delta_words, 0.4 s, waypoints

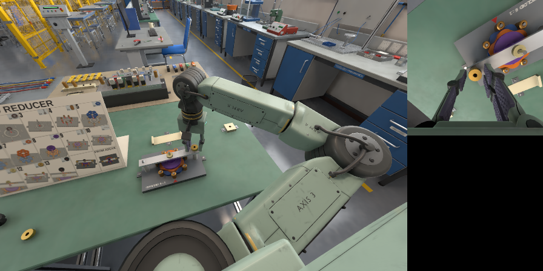R -35 420 351, 0 100 0, -98 0 20, 36. Base. Camera 520, 0 72 69, 100 0 0

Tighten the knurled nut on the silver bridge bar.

R right 1 ccw 53 close 18 B500500500
